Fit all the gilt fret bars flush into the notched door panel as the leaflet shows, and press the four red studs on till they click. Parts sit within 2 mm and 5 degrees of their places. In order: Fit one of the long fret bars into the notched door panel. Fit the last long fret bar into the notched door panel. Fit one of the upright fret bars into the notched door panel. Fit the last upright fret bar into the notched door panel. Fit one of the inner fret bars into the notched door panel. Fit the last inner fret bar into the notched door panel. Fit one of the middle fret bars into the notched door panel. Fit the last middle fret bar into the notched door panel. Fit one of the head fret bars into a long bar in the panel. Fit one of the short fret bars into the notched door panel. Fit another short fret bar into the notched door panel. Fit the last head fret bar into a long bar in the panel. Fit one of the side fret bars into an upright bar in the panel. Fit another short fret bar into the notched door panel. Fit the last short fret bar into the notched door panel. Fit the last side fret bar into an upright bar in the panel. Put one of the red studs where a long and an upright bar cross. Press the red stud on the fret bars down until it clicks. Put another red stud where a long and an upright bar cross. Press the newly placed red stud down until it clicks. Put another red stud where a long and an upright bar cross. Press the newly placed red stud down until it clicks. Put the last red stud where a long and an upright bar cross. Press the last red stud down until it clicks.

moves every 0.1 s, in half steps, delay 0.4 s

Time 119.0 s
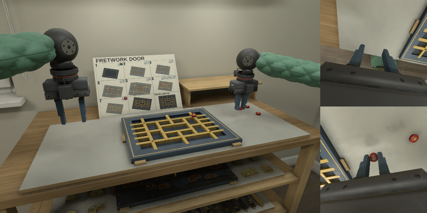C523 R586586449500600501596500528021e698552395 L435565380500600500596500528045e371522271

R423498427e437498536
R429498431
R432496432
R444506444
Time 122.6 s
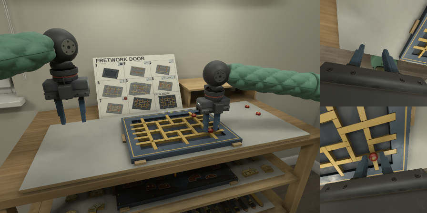C523 R547591412500600499596500528030e671554410 L435565380500600500596500528045e371522272

R502496499
hold
hold
hold
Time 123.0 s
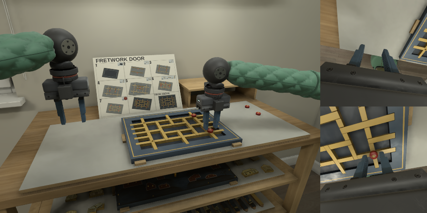C523 R546589412500600500596500528030e671553410 L434565380500600500596500528045e371522272

hold
R502500499
R502504499
R502510499
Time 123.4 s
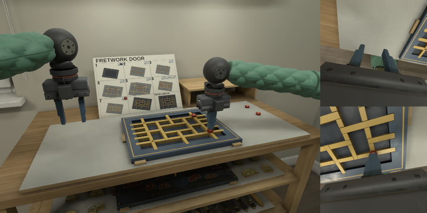C523 R547589412500600500596500528000e671553410 L435565380500600500596500528045e371522271

R502512499
R502514499
R502518499
R502518499
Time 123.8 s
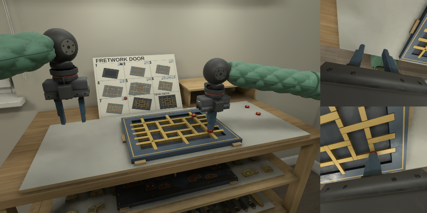C523 R547590412500600500596500528000e671554410 L434565380500600500596500528045e371522272

hold
hold
R502484499e495492503
R506456502498500499532e497474503
R525460514e516482494
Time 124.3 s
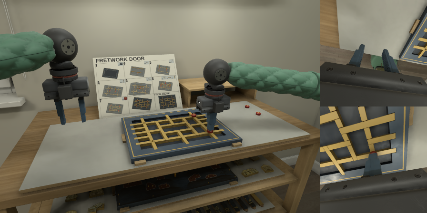C523 R547590412500600501596500528000e671554410 L435565380500600500596500528045e371522272

R550484529
R575502549
R587506559
R592508563
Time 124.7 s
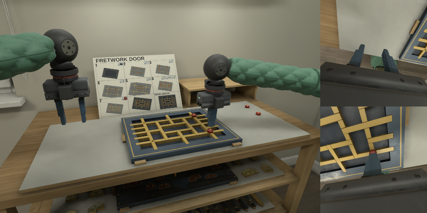C523 R548585414500600500596500528001e673550409 L434565380500600500596500528045e371522272

R592506563
R590500562e559498463
R592498563
R593496565
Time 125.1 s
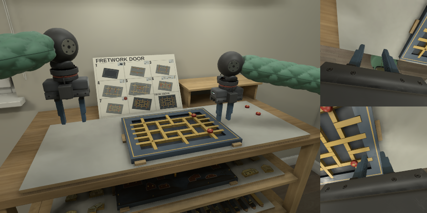C523 R566586426500600500596500528032e688553401 L435565380500600500596500528045e371522271

R592498563
R593498565
R590498562e533500472
R587498559e526496476 Le499504510
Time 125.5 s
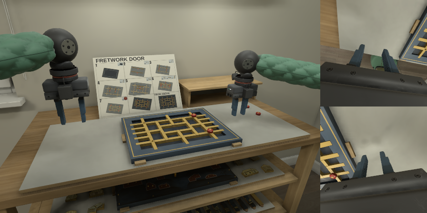C523 R584586439500600500596500528032e698552394 L435565380500600500596500528045e371522271

R578500554
R557518540
R542530529
R521524513
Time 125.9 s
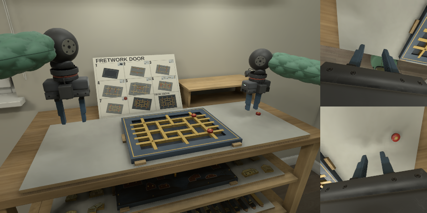C523 R606586455500600499596500528032e710552385 L435565380500600500596500528045e371522272

R506506502
hold
hold
hold
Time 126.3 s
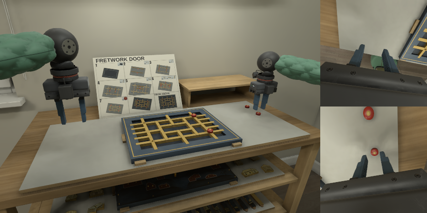C523 R615591461500600499596500528032e712554382 L435565380500600500596501528045e371523272

hold
R499496498
R497496497
hold
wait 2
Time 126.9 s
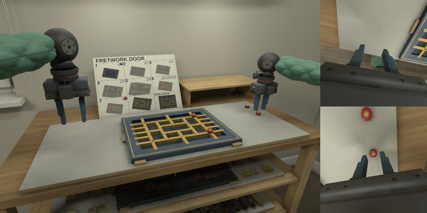C523 R616592461500600500596500528032e713554382 L435565380500600500596500528045e371523272

R501510498
R502522499
R502524499
R501520498
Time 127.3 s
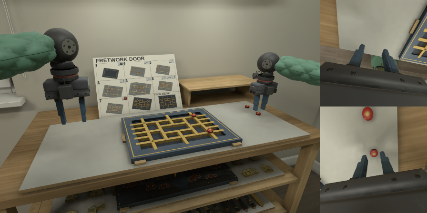C523 R615592461500600500596500528032e713554382 L435565380500600500596500528045e371523272

R499510498
hold
hold
R501496498502500501468
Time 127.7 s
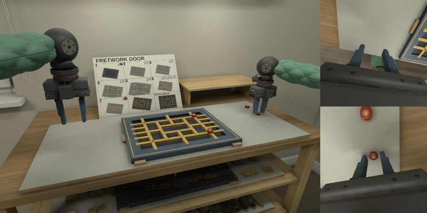C523 R615596461500600500596500528032e713555382 L435565380500600500596500528045e371523272

hold
hold
hold
hold
hold
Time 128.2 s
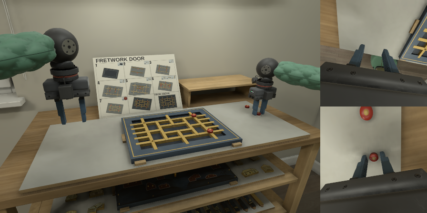C523 R615597461500600500596500528032e713556382 L435565380500600500596500528045e371523272

R501492498
R501472498
R496450499
R473446492e476482524 Le501502511
R446454486
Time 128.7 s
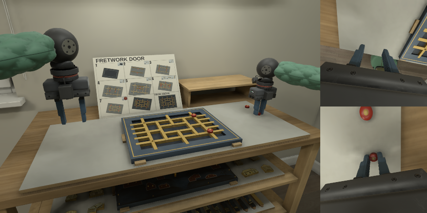C523 R615597461500600500596500528020e713556382 L435565380500600500596500528045e371523272

R420472481
R405488476
R401496475e434500554
R397498474 Le502498509
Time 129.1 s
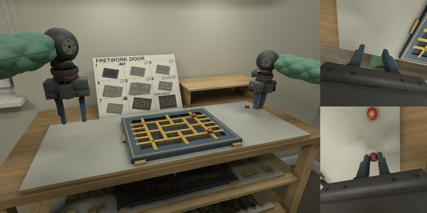C523 R612588460500600501596500528020e712553383 L435565380499600500596501528045e371523272

R397496474
R397496474499500502500
R401500475
R397498474
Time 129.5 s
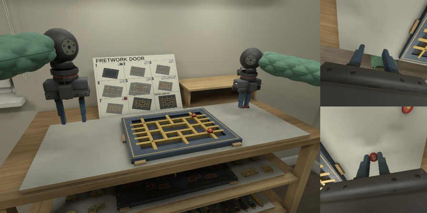C523 R591586456500600500596500528020e701552392 L435566380500600500596500528045e371523272

R397496474
R401498475
R401498475e411498539
R403498476
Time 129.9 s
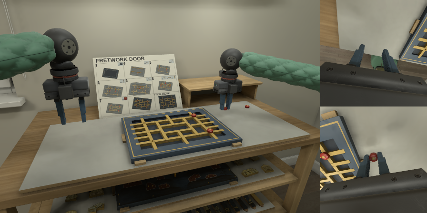C523 R568586450500600500596500528020e686552402 L435565380500600500596500528045e371522272

R399496474
R399496476
R400496477
R403498476e404496522
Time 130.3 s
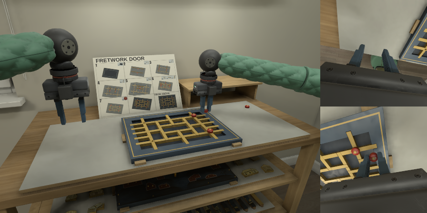C523 R546586445500600500596500528020e668552411 L434566380500600500596500528045e371523272

R404498474
R401496475
R401496475
R399496474
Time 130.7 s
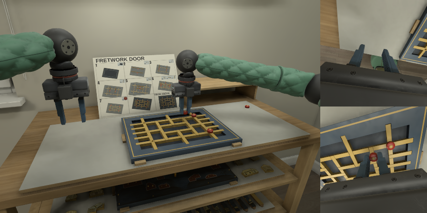C523 R523586440500600500596500528020e648552417 L434565380500600500596500528045e371523272

R409498477e401500504
R416500480e409498498
R436510483e428506497
R458524488
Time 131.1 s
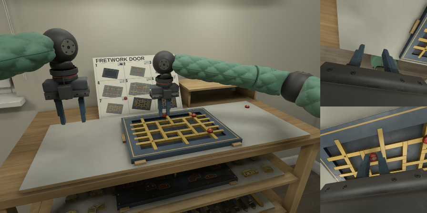C523 R500586435500600500596500528020e627551420 L434565380500600500596500528045e371523272

R481518494
hold
hold
hold
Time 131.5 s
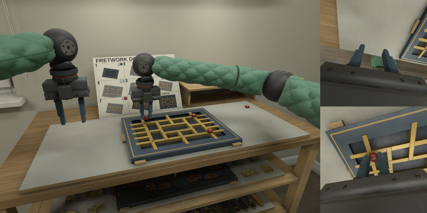C523 R484588431500600500596500528020e610550420 L434565380500600500596500528045e371522272

R501496498
hold
hold
R504496499
